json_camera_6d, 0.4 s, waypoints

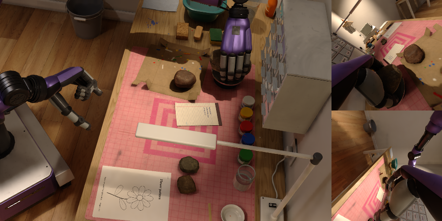R -279 -12 1484, 64 55 53, 15 -77 62, 92, tips 27 1 218, 27 163 219, 11 76 130, -17 71 115, -37 68 104. L 292 -208 1867, 6 62 78, 18 -78 61, 100, tips 30 -19 218, 40 -149 222, 7 -140 220, -24 -141 214, -48 -141 191. Camera 1422, 7 -61 -79
{"right": {"position": [-0.279, -0.012, 1.484], "rotation": [-0.749, 0.316, 0.582, 0.153, -0.773, 0.615], "gripper": 0.092, "thumb": [0.027, 0.001, 0.218], "index": [0.027, 0.163, 0.219], "middle": [0.011, 0.076, 0.130], "ring": [-0.017, 0.071, 0.115], "little": [-0.037, 0.068, 0.104]}, "left": {"position": [0.292, -0.208, 1.867], "rotation": [-0.982, -0.102, 0.156, 0.177, -0.776, 0.606], "gripper": 0.100, "thumb": [0.030, -0.019, 0.218], "index": [0.040, -0.149, 0.222], "middle": [0.007, -0.140, 0.220], "ring": [-0.024, -0.141, 0.214], "little": [-0.048, -0.141, 0.191]}}

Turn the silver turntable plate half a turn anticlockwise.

{"right": {"position": [-0.281, -0.013, 1.483], "rotation": [-0.748, 0.317, 0.583, 0.152, -0.774, 0.615], "gripper": 0.092, "thumb": [0.027, 0.001, 0.218], "index": [0.026, 0.163, 0.219], "middle": [0.011, 0.076, 0.129], "ring": [-0.017, 0.071, 0.116], "little": [-0.037, 0.068, 0.104]}, "left": {"position": [0.291, -0.210, 1.865], "rotation": [-0.982, -0.094, 0.166, 0.177, -0.780, 0.601], "gripper": 0.084, "thumb": [0.028, -0.039, 0.217], "index": [0.039, -0.140, 0.223], "middle": [0.007, -0.130, 0.217], "ring": [-0.024, -0.136, 0.214], "little": [-0.048, -0.140, 0.191]}}
